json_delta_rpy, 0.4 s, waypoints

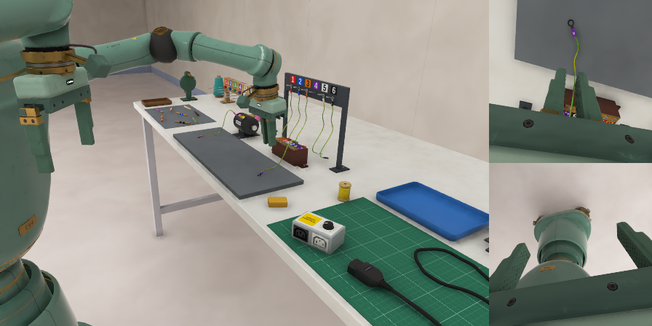R 386 -143 215, 0 0 -100, 0 -100 0, 110. L 689 293 92, 10 7 -99, -62 78 0, 14. Base. Camera 719 -647 416, -10 92 -38, 99 10 0

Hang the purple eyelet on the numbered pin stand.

{"right": {"position": {"x": -0.3, "y": 0.0, "z": 0.0}, "rotation": {"roll": 0.1, "pitch": 0.2, "yaw": 0.0}}, "left": {"position": {"x": -16.3, "y": -17.8, "z": -42.0}, "rotation": {"roll": -3.7, "pitch": 5.0, "yaw": 33.7}}, "base": {"forward": -0.1, "left": -0.7, "turn_left": 0.0}}
